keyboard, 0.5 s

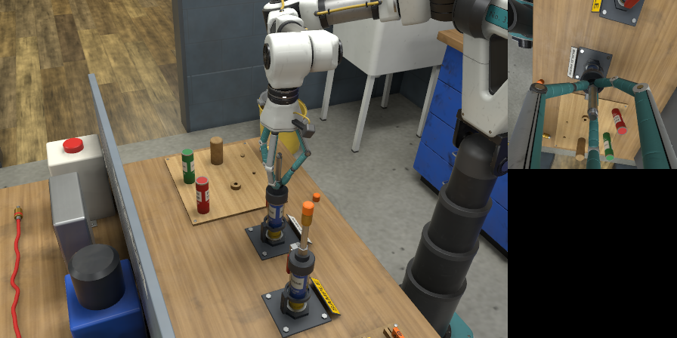R 67 632 808, 0 100 0, -100 0 -9, 11, tips 0 -12 198, 12 3 199, -8 8 198. Base. Camera 804, 1 60 80, 100 -2 0

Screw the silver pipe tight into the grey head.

> e2 z5 thumb 1 -1 0 index -2 3 0 middle -1 -2 -1
